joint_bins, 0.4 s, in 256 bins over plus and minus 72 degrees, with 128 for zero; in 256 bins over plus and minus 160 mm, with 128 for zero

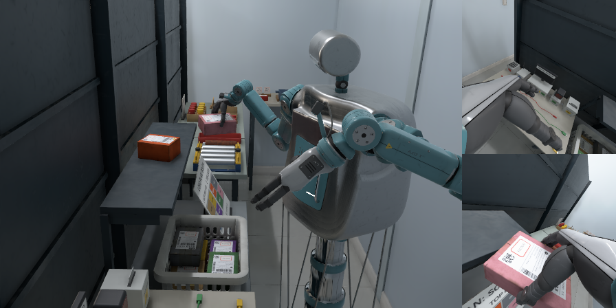R joints -22 36 80 111 23 -90 42, 137 -747 1191, 29 -15 -95, -5 -99 14, 96, tips 15 -12 122, 21 110 122, 4 109 122. L joints 61 88 -35 115 102 -67 79, 424 331 1359, 13 -77 -62, -84 -42 34, 96, tips 15 12 123, 21 -106 124, 4 -106 125. Torso joints 486. Base. Camera 851 1099 1751, -37 -86 -35, -92 38 2

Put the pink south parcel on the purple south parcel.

124 113 118 136 135 129 117 244 128 128 128 128 128 128 128 128 128 128 128 128 128 128 128 128 255 128 128 128 128 128 128 128 128 128 128 128 128 128
